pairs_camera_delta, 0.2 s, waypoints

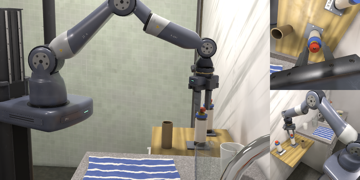R 253 65 1219, -1 98 21, 84 -10 54, 39. Base. Camera 476, 1 -98 -21

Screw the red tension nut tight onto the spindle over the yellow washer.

position x=-1 y=+0 z=+0 rotation rx=+0.4 ry=-26.4 rz=-5.7 | base forward=+0 left=+0 turn_left=+0.0
